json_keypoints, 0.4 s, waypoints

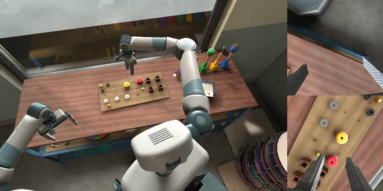R 663 -326 226, 0 0 -100, 99 -13 0, 50. L 570 234 253, 0 0 -100, 0 100 0, 128. Base. Camera 42 91 1176, 37 -32 -87, -67 -74 -1
{"right": {"points": [663.7, -325.5, 346.0, 628.8, -321.4, 226.1, 698.0, -330.4, 225.9]}, "left": {"points": [570.3, 234.2, 372.7, 570.0, 308.4, 252.8, 570.1, 160.4, 252.6]}, "base": [0.0, 0.0, 0.000]}

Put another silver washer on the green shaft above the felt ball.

{"right": {"points": [661.4, -253.4, 284.1, 628.8, -266.9, 164.2, 693.2, -240.0, 164.0]}, "left": {"points": [570.3, 234.3, 372.6, 570.1, 308.5, 252.7, 570.1, 160.5, 252.6]}, "base": [0.1, 0.0, 0.000]}
